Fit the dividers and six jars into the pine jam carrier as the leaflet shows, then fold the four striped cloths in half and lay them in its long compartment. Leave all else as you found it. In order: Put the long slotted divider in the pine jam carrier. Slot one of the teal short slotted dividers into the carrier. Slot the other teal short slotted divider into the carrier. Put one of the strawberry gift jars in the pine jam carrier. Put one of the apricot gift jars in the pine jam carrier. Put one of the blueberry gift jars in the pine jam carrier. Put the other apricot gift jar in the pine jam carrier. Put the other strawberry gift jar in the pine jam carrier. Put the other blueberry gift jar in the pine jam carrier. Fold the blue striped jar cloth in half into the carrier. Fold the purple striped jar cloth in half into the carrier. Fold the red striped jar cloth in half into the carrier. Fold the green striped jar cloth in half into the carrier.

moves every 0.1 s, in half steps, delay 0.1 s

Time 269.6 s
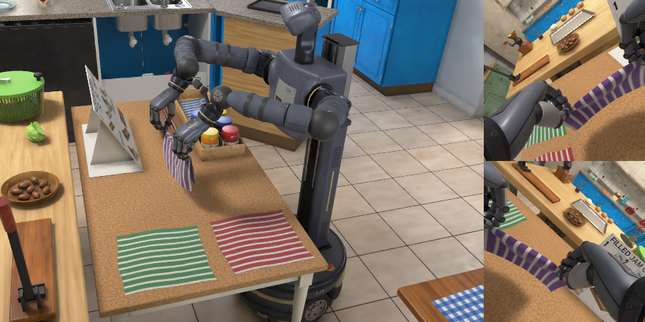C531 R447707638504600493415499447000t515542623i520555625m504553624r488550622l473552609e456669735 L469707599496600507591501541000t516454621i521442625m504445624r487448622l472446609e568664575

R540474524500494500500 L545474527502494499500e530478500
R538474525500494500500t502513495 L546474528502494499500e524486500
R538474525500494500500 L545474530500494500500e524488500
R538474525500494500500 L544476528500496500500
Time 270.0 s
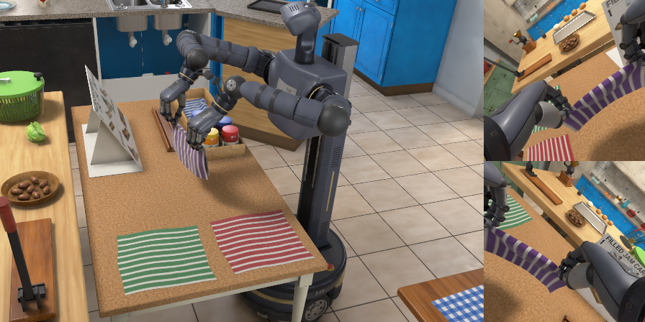C531 R455701644504600493417499443000t515542623i520555625m504553624r488550622l473552609e456665740 L479701605496600507589501545000t516454621i521442625m504445624r487448622l472446609e575661575

R537474524502494499500 L542476527500496497500
R533478519 L538478522500496497500
R524484516500496500500 L530482519500496500500
R516488510 L519490513
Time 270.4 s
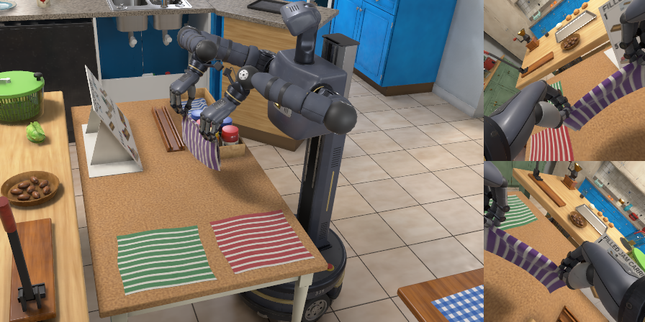C531 R463696649504600494420500440000t515543623i520555625m504553624r488550622l473552609e457662743 L488696610496600507588501548000t516454621i521442625m504445624r487448622l472446609e579659575

R509494508 L511494506
R505498503 L505498503
hold
hold
